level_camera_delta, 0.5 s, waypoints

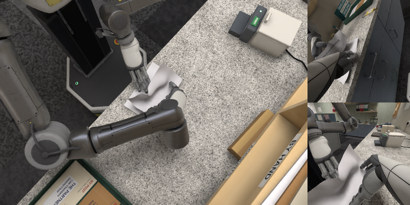R 26 908 237, -43 85 30, 61 3 80, 73, tips 9 -10 133, 17 112 134, 7 47 80, -11 43 72. L -68 955 378, 24 96 15, -24 -10 97, 39, tips 30 -105 101, 29 -155 104, 5 -166 110, -19 -156 105. Camera 953, -1 97 23, 100 1 0

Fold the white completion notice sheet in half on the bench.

R492519505492500488499t500501500i500500500m500500501r500500500 L500501500501500500499t500500501i500500501m500502502r499499499
